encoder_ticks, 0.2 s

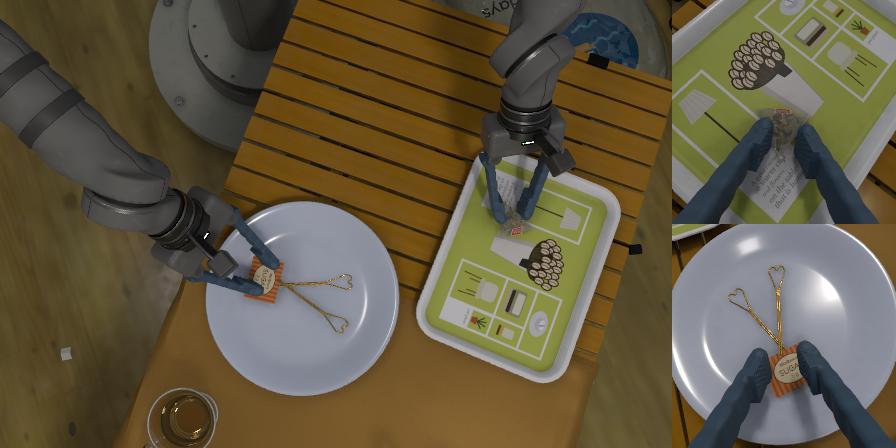R joints 35 12 -63 54 63 -42 -11, 594 -12 73, 34 44 -83, 79 -61 0, 25. L joints 14 37 -48 68 19 -33 58, 540 360 26, 59 2 -81, 4 -100 0, 21. Camera 686 86 959, -16 2 -99, 12 99 0
2451,2187,1337,2663,2769,1575,1923,25,2212,2465,1503,2827,2259,1673,2711,21

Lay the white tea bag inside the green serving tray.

2451,2184,1336,2659,2768,1581,1919,25,2213,2465,1501,2825,2262,1676,2709,40
